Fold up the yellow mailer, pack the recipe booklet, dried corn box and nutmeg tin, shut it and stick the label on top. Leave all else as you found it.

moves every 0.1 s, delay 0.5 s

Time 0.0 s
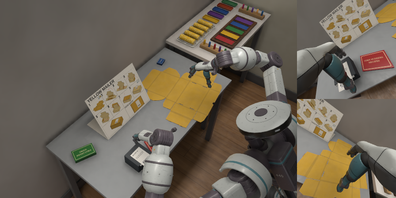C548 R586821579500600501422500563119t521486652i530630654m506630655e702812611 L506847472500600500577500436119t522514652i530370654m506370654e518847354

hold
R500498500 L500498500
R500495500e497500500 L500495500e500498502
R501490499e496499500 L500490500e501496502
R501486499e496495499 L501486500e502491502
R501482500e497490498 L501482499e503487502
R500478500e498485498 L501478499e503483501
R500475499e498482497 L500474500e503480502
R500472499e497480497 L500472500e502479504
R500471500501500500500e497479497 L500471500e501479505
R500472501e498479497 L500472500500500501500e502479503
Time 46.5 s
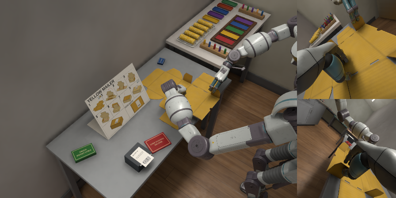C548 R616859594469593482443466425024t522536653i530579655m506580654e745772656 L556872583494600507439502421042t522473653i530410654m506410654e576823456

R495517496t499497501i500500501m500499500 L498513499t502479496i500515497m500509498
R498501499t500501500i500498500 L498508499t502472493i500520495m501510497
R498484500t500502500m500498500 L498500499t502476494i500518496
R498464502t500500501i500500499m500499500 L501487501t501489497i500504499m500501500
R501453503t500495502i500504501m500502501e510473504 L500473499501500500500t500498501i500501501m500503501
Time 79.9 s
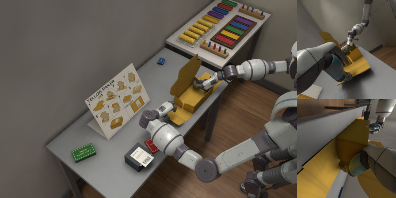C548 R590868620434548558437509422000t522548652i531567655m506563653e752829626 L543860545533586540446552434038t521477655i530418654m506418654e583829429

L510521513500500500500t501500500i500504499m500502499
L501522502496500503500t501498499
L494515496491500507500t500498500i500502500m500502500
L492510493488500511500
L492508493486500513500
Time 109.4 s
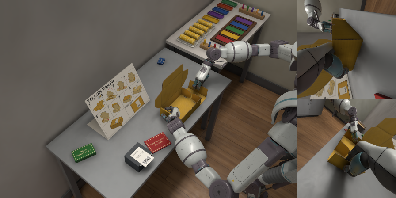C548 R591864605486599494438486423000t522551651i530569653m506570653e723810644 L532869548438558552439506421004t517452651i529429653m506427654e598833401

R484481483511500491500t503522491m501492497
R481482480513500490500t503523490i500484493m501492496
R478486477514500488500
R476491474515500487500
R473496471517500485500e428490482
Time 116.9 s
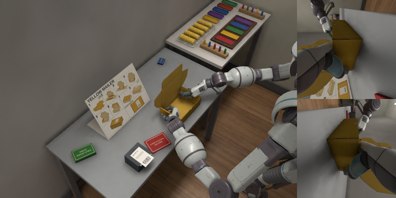C548 R566866595431558544439485423016t519543651i530581654m506578653e728841619 L531869548438559552439506421004t517452651i529429653m506427654e598833401

R500503503492501507500
R499504502495502506500t508517494m500488495
R499506502499502504500t509518494i499484495
R499509501502502503500
R498511501504502501500t510519493i499484494m500486494
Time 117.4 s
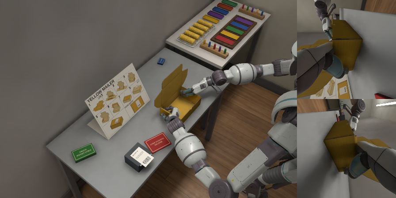C548 R567866595424559528444462426014t519545651i530579654m506580654e732834626 L531869548438559552439506421004t517452651i529429653m506427654e598833401

R498511500505502499500
R497512500507501498500
R497512499509501498500t506519493i500486495m500490496
R497514498511501497500
R497516497512501498500t506519493i500488495m501490496
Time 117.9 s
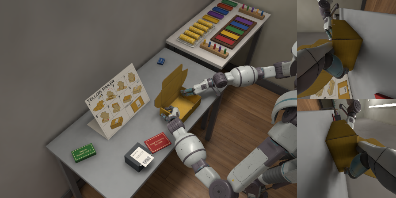C548 R567866595421554530444458428011t518546650i529576654m506580655e734838621 L531869548438558552439506421004t517452651i529429653m506427654e598833401

R496518497512501500500
R496520497511502501500t507519494i500488496
R496520497510502502500
R496520497509502503500
hold
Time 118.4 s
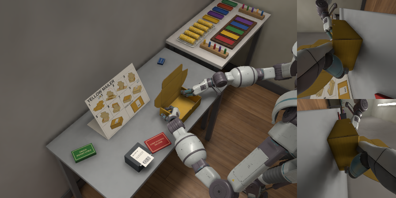C548 R567867596426557536441471425004t517549649i529571652m506577654e732839620 L531869548438559552439506421004t517452651i529429653m506427654e598833401

hold
R496518497510501502500t507515495i500489496m500493498 L500511500499502503500t506482493i500512495m500506497
R495517497512501499500t503506498i500496498m500497499 L499511500498502504500t502493498i500505499m500502499
R495516497515501497500t500500499i500501500m500501500 L499511501497501505500t500501500i500499500m500499500
R495515498515501496500t501500500e493517480 L499510501496501505500
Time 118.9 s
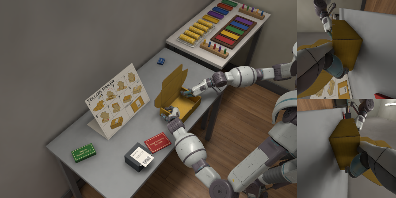C548 R567868596428557539440477423003t516550650i529572653m507577654e731840620 L531869548438558552439506421004t517452651i529429653m506427654e598833401

R495513500516500495500i500502500m500503500e491514484 L499509503495501506500t501501500m500499500
R495510501515500495500t502502499e490510489 L498507503496501507500t501500500i500500499m500499500
R496507501513500495500t501501499i500503500m500504500e490506493 L497505503497501506500t501502500i500498500m500497500
R496502501508500496500t501502499m500502500 L497501502498500503500i500498500m500498500
R498489501497501495500t503495501i500506501m500505501 L498489501498500494500t501506500i500494500m500495500
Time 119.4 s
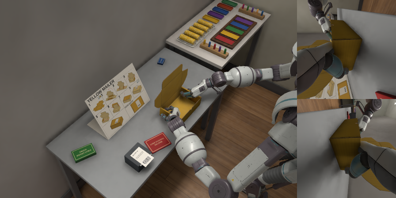C548 R567868595433559545439491422008t514546650i529572653m506576654e727841619 L532870548436560549439499421007t516454651i529426654m506426654e597833402

R501474500486501493500t504493501i500504501m500503500 L500474499498500484500t502506500i500497500m500498500
R506460498480502487500t505487502i500508501m500506500 L504460494492499478500t503510501i500494501m500495500
R511459495479501481500t503486502i501510501m500508500 L509459490486499476500t503510501i500492501m500493500
R514461493481500480500t502486502i501512501m499511501 L510462488484500477500t502511502i500489501m500490501
R514470493485500482500t501487501i501512500m499512500 L509470488485500481500t501512501i500487500m500488500
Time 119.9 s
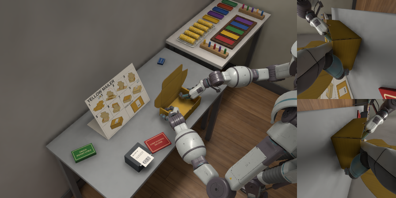C548 R566868595442563551439507421013t516545650i529576653m506581654e721841619 L531869549436563544438493422013t517457651i529424653m506423654e594832404

R509484495491500488500i500508500m500507500 L506484492490500488500t501511501i501489500m500490500
R504494498m500503500 L502494497
Rm500499500 L501501499i500498500
R500500500
Rm500499500
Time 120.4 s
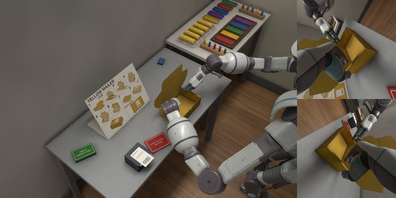C548 R572850592464589528438500421046t520526653i530591655m506593654e710829630 L536851543464589529438500421040t521472653i529411654m505411654e581820409

hold
L501502500
L501502499
L501502499
hold
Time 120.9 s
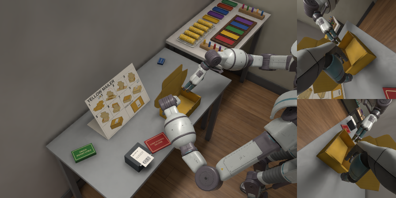C548 R574848592468591525438500421054t521521653i530595655m506596654e709828631 L537849542468591525438500421054t521479653i530404654m505405654e580818410

hold
R501502500
L501501500
R502501499 L502501499 B501501499
R502500499 L503501498 B503503498
R503501499499499500500 L504501498 B504504497
R503501498 L504502498500499500500 B505505496
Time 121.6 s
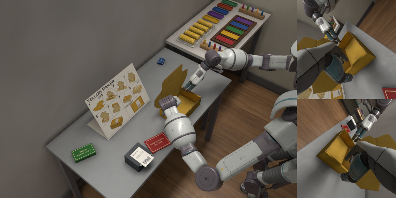C548 R574848592468591525438500421054t521521653i530595655m506596654e708828631 L537850542468591525438500421054t521479653i529405654m505405654e580818410

R504502498500499499500 L506501497 B506506495
R506501498 L508500497500499500500 B507507494
R506501498500499500500 L508500496 B507508494
R506501497500498500500 L508502495500498499500 B508509493
R507500497 L509501494 B509510493
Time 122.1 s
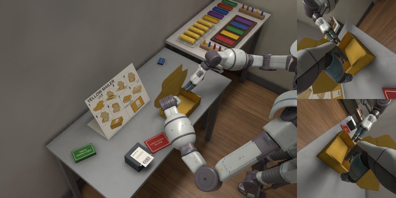C548 R574848591468591525439499421054t521521653i530595655m506595654e709828631 L537850542468591525438500422054t521479653i529405654m505405654e578818409

R508500496500498500500 L510501494500498500500 B510511492
R508501497 L511500495 B510511491
R508501497500498500500 L512501495500498500500 B511511491
R509500497 L513500495500498500500 B511512491
R509500496500498500500 L513500494500498500500 B512513491
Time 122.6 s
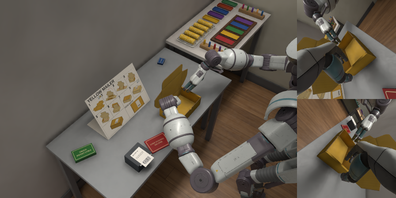C548 R574848592468591525439500421054t521521653i530595655m506595654e709827630 L537850542468591525438500421054t521479653i529405654m505405654e574819408

R509501496500498499500 L512500493500498500500 B512513490
R509501496500498499500 L512501493500498499500 B512513490
R510501497499498500500 L513501494500498499500 B512513489
R510500497499498500500 L513500494500498500500 B512513490
R510500497500498500500 L513500494 B512512490
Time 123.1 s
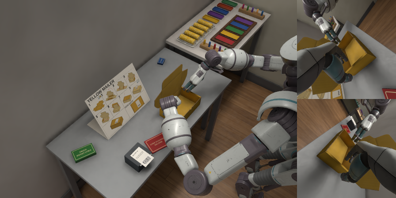C548 R574848592467591525438500421054t521521653i530595655m506595654e710827628 L537850543467591525438500421054t521479653i529405654m505405654e564819404

R509500496500498500500 L513501494500498500500 B512512491
R509501496500498500500 L512501494 B512512490
R508500497500498500500 L512500495500498500500 B511512491
R508500497500498500500 L511500495 B511511491
R508500497 L511500495500498500500 B510511492
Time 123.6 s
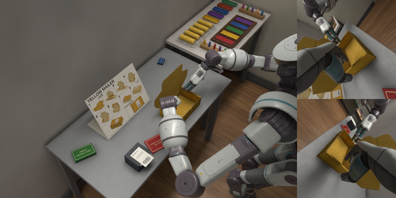C548 R574848592468591525438500421054t521521653i530595655m506595654e711825626 L537850542468591525438500421054t521479653i529405654m505405654e555819402

R507500497500499500500 L510500495 B509510492
R506500497500498500500 L509501495 B508509493
R506500497 L508500496500499500500 B508508494
R506500498 L507500497 B507507494
R505501499500499499500 L507500498500499500500 B506506495
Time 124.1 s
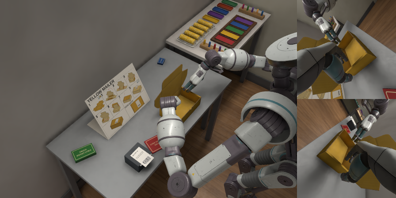C548 R574848592468591525438500421054t521521653i530595655m506595654e712824624 L537850543468591525438500421054t521479653i529405654m505405654e546819401

R504500499 L506500498 B505505496
R503500499 L505500498500499499500 B504504497
R502500499 L503500498 B503503497
hold
R501500500
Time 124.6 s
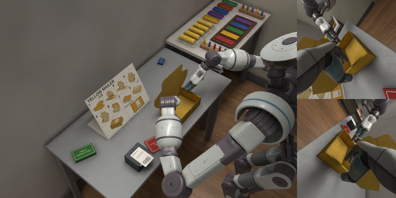C548 R574849592468591525438500421054t521521653i530595655m506595654e712823622 L537850543468591526438500422054t521479653i529405654m505405654e540819401

hold
hold
hold
hold
R515496505499504500500t501497500i500502500m500502500 L495495489500492497500t500502500i500498500m500498500
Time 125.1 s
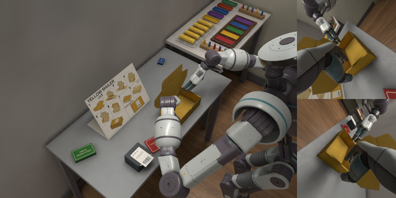C548 R574849592468591525438500421054t521521653i530595655m506595654e712823622 L537850543468591526438500422054t521479653i529405654m505405654e538819401

R532491510497508499500t501494500i500506500m500506500 L490490476500482494500t500505500i500495500m500495500
R545488515496511499500t500493500i500507500m500507500 L487486465499475491500t500509500i500492500m500491500
R547488519496513499500i500505500 L486486460499471489500t500511500i500490500m500489500
R539493529495514498500 L483489459499469489500t500512500i500489500m500489500
R527498541495514498500 L481495458499467488500t500512500i500489500m500489500
R511502555495515498500 L479506455499463487500t500512500i500489500m500489500
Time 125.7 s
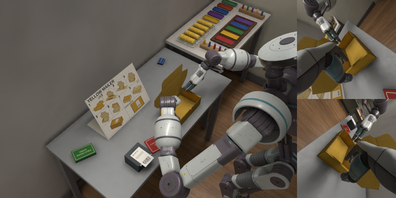C548 R577848594470592525435500424056t521520653i530596655m506596654e719820623 L536849540469592523444502417056t521480653i530404654m505404654e540817396

R498503565495516498500 L478516452499460486500t500511500i500489500m500489500e524484459
R484503563495516498500 L480526453499461486500t500511500i500489500m500489500e527491465
R474502555495516498500 L482532458499465487500t500511499m501489500
R465502547495516498500 L487535472499476492500t501508498i500495500m501491500
R458501543495517498500 L493534486499488496500i500496500
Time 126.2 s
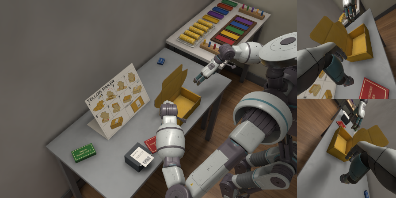C548 R597844608477595523420495441068t521514653i530602655m506603654e740804624 L528844519481598508495507400087t521496653i530388654m505388654e547807375

R452501543495517498500 L498531496499496499500i500496499
R449501545496517498500 L499526499
R447501546496518499500 L500516500
R446500545495518499500 L500506500
R445499545495517499500
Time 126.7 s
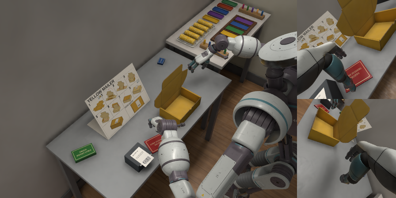C548 R586845637487597518406493466068t521514653i530602655m506603654e725812626 L521858499499600502550502414119t521513652i530374654m506372654e558806363

R445500544496517498500
R447501542497516498500
R450500539497515499500
R456500536497513499500
R461499532498512499500
